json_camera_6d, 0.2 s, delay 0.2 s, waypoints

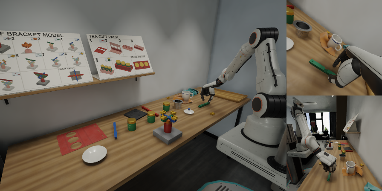R 587 40 1301, 0 94 33, -58 -27 77, 18, tips 21 38 176, 21 94 178, 9 62 105, -14 57 94, -30 55 85. Base. Camera 536, -1 -94 -34
{"arm": {"position": [0.587, 0.040, 1.301], "rotation": [-0.814, 0.195, -0.547, -0.581, -0.272, 0.767], "gripper": 0.018, "thumb": [0.021, 0.038, 0.176], "index": [0.021, 0.094, 0.178], "middle": [0.009, 0.062, 0.105], "ring": [-0.014, 0.057, 0.094], "little": [-0.030, 0.055, 0.085]}, "base": [0.000, 0.000, 0.000]}

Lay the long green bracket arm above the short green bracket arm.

{"arm": {"position": [0.587, 0.048, 1.304], "rotation": [-0.813, 0.193, -0.549, -0.582, -0.273, 0.766], "gripper": 0.018, "thumb": [0.021, 0.039, 0.176], "index": [0.022, 0.094, 0.178], "middle": [0.009, 0.062, 0.106], "ring": [-0.014, 0.057, 0.093], "little": [-0.030, 0.055, 0.084]}, "base": [0.000, -0.001, 0.000]}
